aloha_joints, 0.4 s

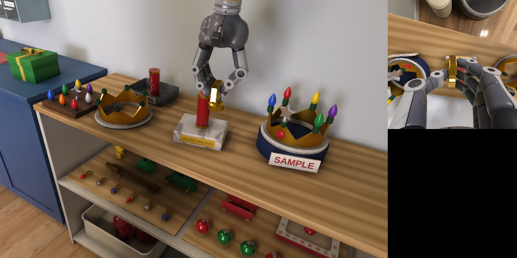R joints 43 56 37 83 -53 63 -114, 662 -210 1012, 0 1 -100, -18 98 1, 11, tips 0 -19 175, 30 16 178, 0 15 178, -30 15 178. Torso joints 915. Camera 48 -467 1287, 76 39 -53, 49 -87 6
[0.748, 0.971, 0.638, 1.440, -0.932, 1.105, -1.996, 0.07, 0.000, -0.019, 0.175, 0.030, 0.016, 0.178, 0.000, 0.015, 0.178, -0.030, 0.015, 0.178, 0.915]

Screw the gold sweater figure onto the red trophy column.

[0.625, 0.988, 0.652, 1.278, -0.923, 1.261, -1.926, 0.00, 0.000, -0.009, 0.172, 0.030, 0.010, 0.176, 0.000, 0.009, 0.176, -0.030, 0.010, 0.176, 0.915]
